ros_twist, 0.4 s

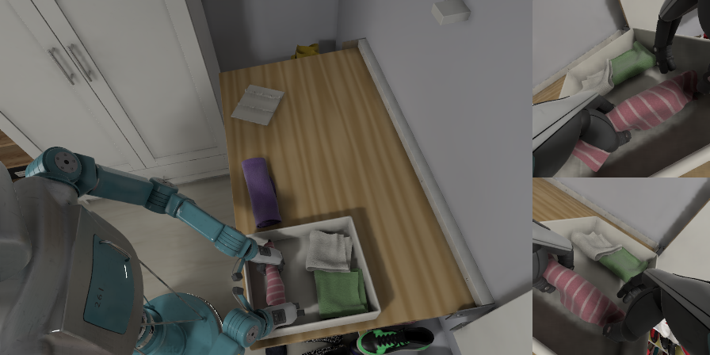R 524 -79 843, -8 23 -97, 100 2 -8, 52, tips 15 13 124, 21 80 125, 4 81 125. L 508 50 806, -10 -18 -98, -99 -9 12, 3, tips 15 -41 122, 21 -59 124, 4 -58 124. Base. Camera 560 -319 1915, -1 55 -84, 98 -14 -11

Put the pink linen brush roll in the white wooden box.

right_twist: {linear: {x: 0.000, y: 0.001, z: 0.057}, angular: {x: 0.03, y: -0.09, z: -0.01}}
right_gripper: {position: 0.055}
right_thumb: {thumb_x: 0.000, thumb_y: -0.002, thumb_z: 0.000}
right_index: {index_x: 0.000, index_y: 0.000, index_z: 0.000}
right_middle: {middle_x: 0.000, middle_y: 0.000, middle_z: 0.000}
left_twist: {linear: {x: 0.000, y: 0.000, z: 0.000}, angular: {x: 0.00, y: 0.00, z: 0.00}}
left_gripper: {position: 0.000}
left_thumb: {thumb_x: 0.000, thumb_y: 0.000, thumb_z: 0.000}
left_index: {index_x: 0.000, index_y: 0.000, index_z: 0.000}
left_middle: {middle_x: 0.000, middle_y: 0.000, middle_z: 0.000}
cmd_vel: {linear: {x: 0.000, y: 0.000}, angular: {z: 0.000}}
